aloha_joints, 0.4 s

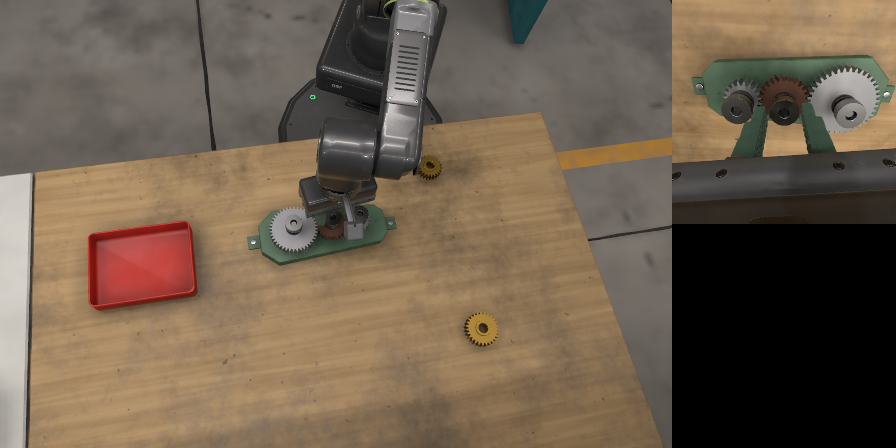R joints -10 34 74 0 73 156, 590 31 81, 0 -1 -100, 57 -82 0, 34. Torso joints 345. Base. Camera 952 85 929, -38 -5 -92, -29 96 7
[-0.183, 0.591, 1.284, -0.005, 1.270, 2.722, 0.31, 0.345, 0.000, 0.000, 0.000]

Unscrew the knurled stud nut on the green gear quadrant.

[-0.182, 0.601, 1.300, -0.005, 1.244, 2.722, 0.00, 0.345, 0.000, 0.000, 0.000]
